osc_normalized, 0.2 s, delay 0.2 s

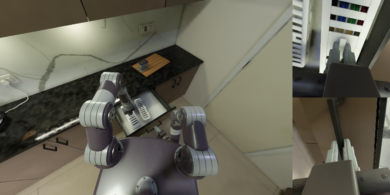R 313 -54 69, 73 56 -39, 31 24 92, 13. L 397 187 141, 1 -1 -100, -61 79 -2, 11. Base. Head 5 54. Camera 15 9 947, 58 5 -81, 9 -100 0

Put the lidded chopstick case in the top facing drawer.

[0.000, 0.000, 0.000, 0.000, 0.000, 0.000, 1.00, -0.003, 0.000, -0.175, 0.000, 0.000, 0.000, 1.00, 0.000, 0.000, 0.000, 0.000, 0.000]
